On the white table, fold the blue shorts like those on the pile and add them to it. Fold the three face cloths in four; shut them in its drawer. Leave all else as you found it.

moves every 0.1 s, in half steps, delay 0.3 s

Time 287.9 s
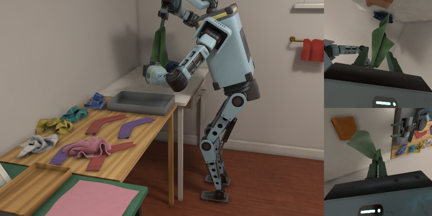C521 R496573839479591465494463407005e553563906 L488624793523506597403500523052e517620674

R503502501500478500500 L499498511502504499500
R503502501500478500500 L501498510
R503500501500476500500 L502498512
R503500503500476500500 L500498513500502500500
R503500503501478502500e497496497 L499498511
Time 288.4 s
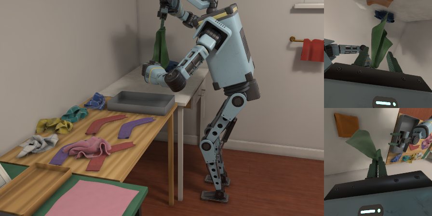C521 R496573840487591461514463408005e551564905 L488623796525505597403500525052e516621678

R501500504501478502500 L499498511500502500500
R503500503500478500500 L499498511
R503500501500478500500e497492497 L501498510500502500500e490496508
R501500502500478500500e502482499 L501498510
R503500503500480500500 L499498509502502499500
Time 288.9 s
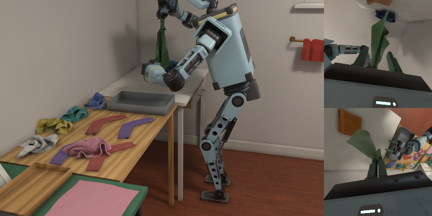C521 R497573841495591459534463413005e550564903 L488623799527505596404500527052e514621681

R503500503500480500500 L499498511502502499503
R503500501500480500500e497492497 L501498510
R501500502500482500500 L501498508500502500500
R503500503501484502500e499490498 L501498508
R503500501500484500500 L501498508
